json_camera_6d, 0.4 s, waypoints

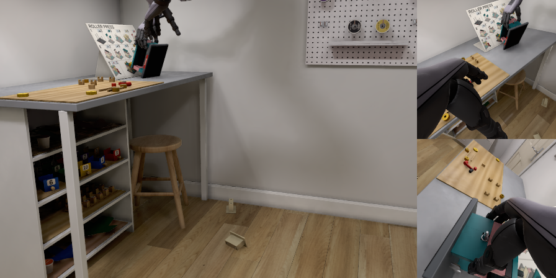R -295 -473 2056, 4 95 31, -55 28 -79, 66, tips 16 0 125, 24 86 125, 5 74 125, -13 76 121, -38 96 106. L -157 -398 1529, 31 80 51, 75 12 -65, 96, tips 15 12 123, 26 -105 124, 5 -106 125, -16 -106 122, -40 -102 103. Base. Camera 998, -1 -97 -24
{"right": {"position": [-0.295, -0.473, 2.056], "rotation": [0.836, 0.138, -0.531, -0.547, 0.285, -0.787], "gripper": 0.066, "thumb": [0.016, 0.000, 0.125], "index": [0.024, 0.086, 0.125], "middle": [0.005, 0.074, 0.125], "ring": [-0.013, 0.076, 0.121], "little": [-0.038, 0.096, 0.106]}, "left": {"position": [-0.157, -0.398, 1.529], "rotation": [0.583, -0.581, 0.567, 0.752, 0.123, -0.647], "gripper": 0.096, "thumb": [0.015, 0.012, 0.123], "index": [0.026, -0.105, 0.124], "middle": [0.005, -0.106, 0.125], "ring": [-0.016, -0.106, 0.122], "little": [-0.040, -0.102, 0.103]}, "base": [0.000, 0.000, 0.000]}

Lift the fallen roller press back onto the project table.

{"right": {"position": [-0.321, -0.484, 2.067], "rotation": [0.836, 0.144, -0.529, -0.548, 0.268, -0.792], "gripper": 0.050, "thumb": [0.017, 0.043, 0.122], "index": [0.022, 0.063, 0.122], "middle": [0.005, 0.063, 0.121], "ring": [-0.013, 0.071, 0.120], "little": [-0.039, 0.095, 0.107]}, "left": {"position": [-0.157, -0.400, 1.529], "rotation": [0.584, -0.582, 0.567, 0.752, 0.124, -0.647], "gripper": 0.096, "thumb": [0.015, 0.012, 0.123], "index": [0.026, -0.105, 0.124], "middle": [0.005, -0.106, 0.125], "ring": [-0.016, -0.106, 0.122], "little": [-0.040, -0.102, 0.103]}, "base": [-0.026, 0.000, 0.000]}
